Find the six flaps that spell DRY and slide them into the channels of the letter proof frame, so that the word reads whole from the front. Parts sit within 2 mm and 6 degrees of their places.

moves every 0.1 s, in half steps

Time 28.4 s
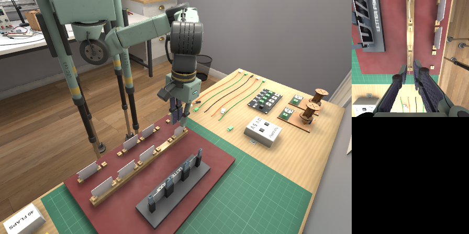C541 R510595357500600500426500568016e508544447

R502516499
R502530499
R500528500
R498518501
hold
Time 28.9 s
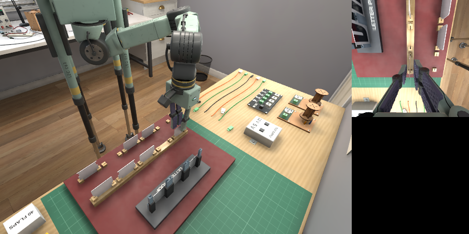C541 R510600357500600500426500568016e509547447

hold
R502500499500500500484
hold
hold
hold
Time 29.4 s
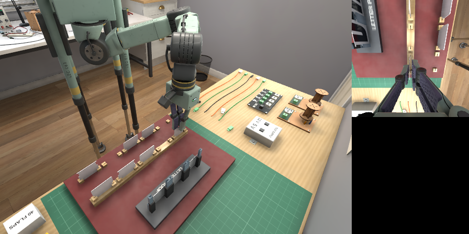C541 R510600357500600500426500568003e509547447

hold
hold
hold
hold
R500498500
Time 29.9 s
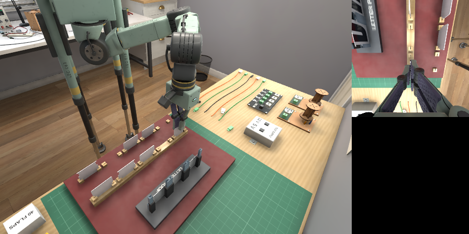C541 R510600357500600500426500568000e509547447

R500488500
R500474500
R501452497
R501436493e489466488
R503434476e488464470
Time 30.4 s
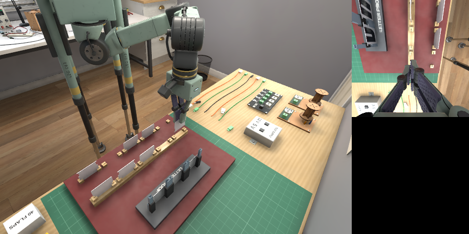C541 R510590356500600500426500568000e507542446

R506444456e491474450
R510458431e491482425
R512472412e489490408
R514482404e485496401
R516488407e482500403
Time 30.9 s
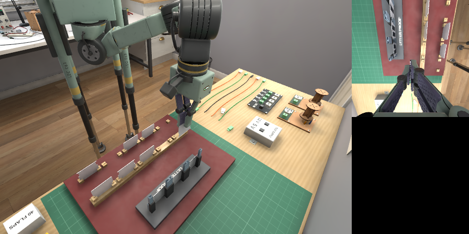C541 R513580337499600501426499568000e504538424

R520498423e482508421
R523510442e486512440
R522514465
R516514483
R510508493
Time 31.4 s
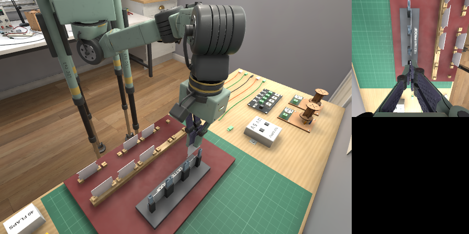C541 R518581323500600500426500568000e501541409

hold
hold
hold
R500504500
R500506500
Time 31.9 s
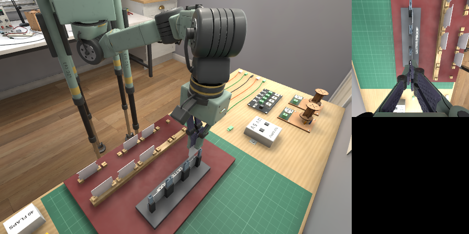C541 R519582323500600500426500568000e501541409

R500510500
R500510500
R500512500
R500512500
R500512500
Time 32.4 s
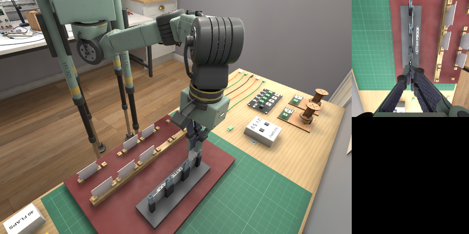C541 R519585323500600500426500568000e502542409

R500512500
R500512500
R500510500
R500510500
R500510500
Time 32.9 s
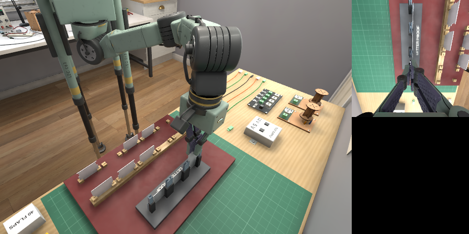C541 R519588323500600500426500568000e503544410

R500512500
R500512500
R500510500
R501506502
hold
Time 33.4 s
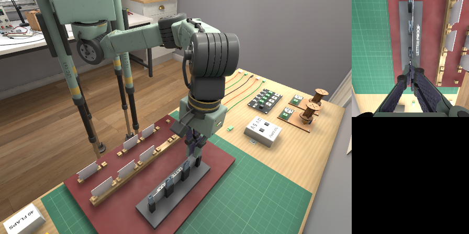C541 R519590323500600500426500568000e503545410

R500502500
hold
R500502500500500500510
hold
hold
hold
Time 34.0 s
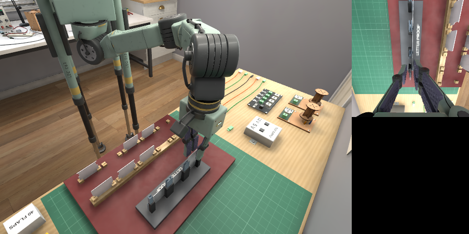C541 R519590323500600500426500568016e503545410

R500498500
R500488500
R499476498e493484495
R495460498e488476495
R486450496e486474491
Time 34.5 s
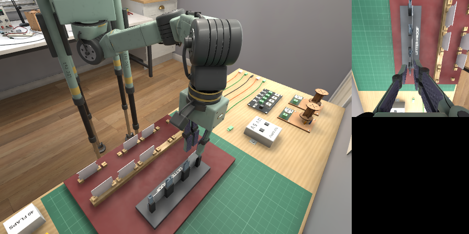C541 R518584323500600500426500568016e502542410

R465466489e489482488
R442488481e491490487
R423508476e491496484
R410516471e491500480
R406520469e488500474
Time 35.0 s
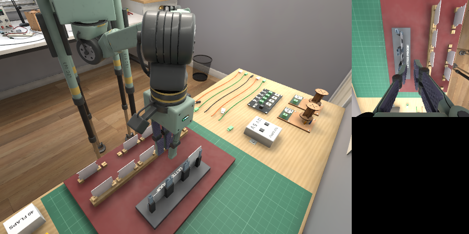C541 R499583316501600500426500568016e499540406

R403520468e486502469
R403520468e484504466
R406520469e481502465
R407520471e479504461
R412520472e477504462
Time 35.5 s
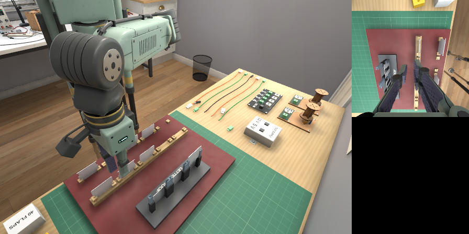C541 R473588308501600500426500568016e494540396

R430526479e482504471
R446530488
R470524496
R488518499
R496510500
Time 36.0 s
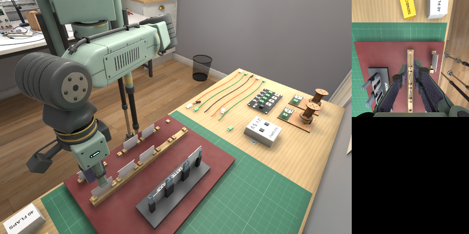C541 R463595305500600500426500568016e492542390

hold
hold
hold
R502516499
R502530499
R500528500
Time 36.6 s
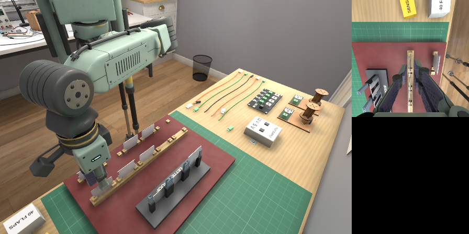C541 R463598305500600500426500568016e492544390

R498516501
R500508500
hold
R500500500
R500498500500500500484
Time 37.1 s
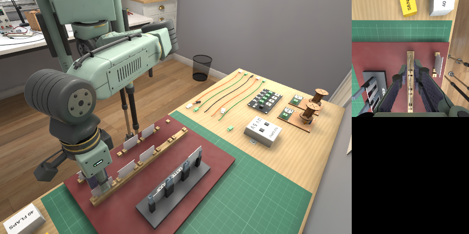C541 R463601305500600500426500568016e493545390

hold
hold
hold
hold
hold
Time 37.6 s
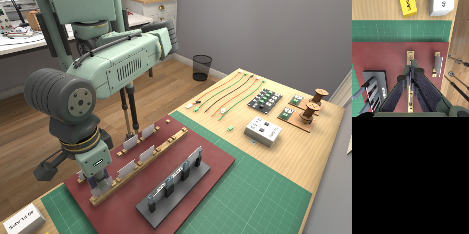C541 R463600305500600500426500568000e493545390

hold
hold
R500498500
R500488500
R500474500
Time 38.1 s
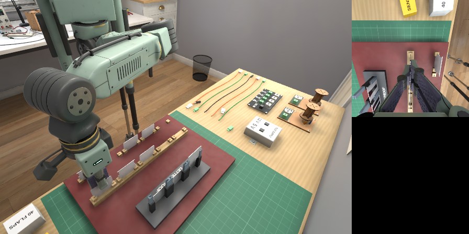C541 R463599305500600500426500568000e493545390

R503452501
R508436502e489468506
R525434505e493468513
R544444510e501478518
R568464516e512490526
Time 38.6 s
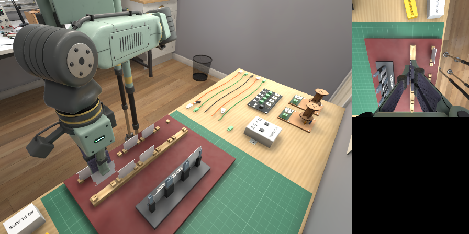C541 R468584306500600500426500568000e491538393

R583476519e517496532
R593484520e519500531
R600488521e518502529
R598490522e516504525
R592492519e510502519
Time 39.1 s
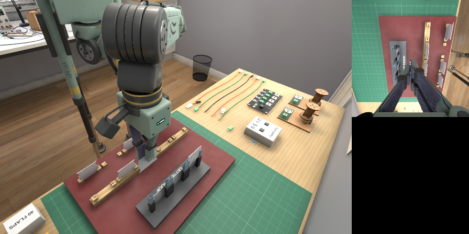C541 R493579312500600500426500568000e496538400

R578500506
R561510492
R538514486
R519512490
R506506494
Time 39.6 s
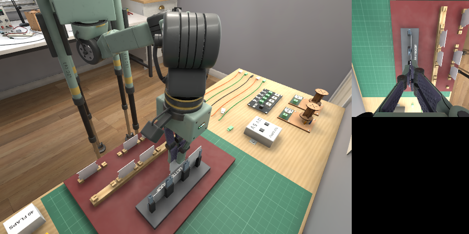C541 R508581311500600500426500568000e496541398

R504502498
hold
hold
hold
R498504501
R500508500
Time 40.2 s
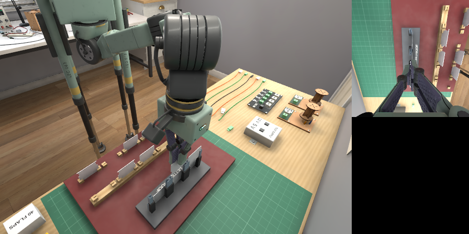C541 R508582311500600500426500568000e496541398

R500510500
R500510500
R500510500
R500512500
R500512500
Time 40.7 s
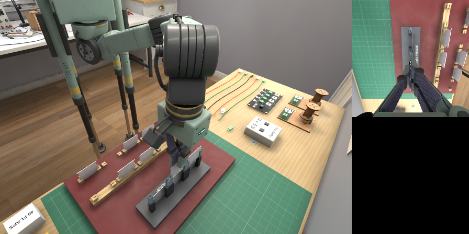C541 R508585311500600500426500568000e497543399

R500512500
R500512500
R500510500
R500510500
R500510500
